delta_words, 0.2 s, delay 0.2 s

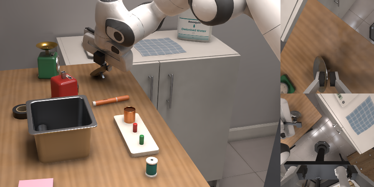R 79 255 1488, 0 100 0, 39 0 92, 80. L -104 552 1322, -7 95 31, 81 23 -54, 10. Camera 601, 1 45 90, 100 -3 0

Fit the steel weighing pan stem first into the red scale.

R right 0 L up 4 close 10
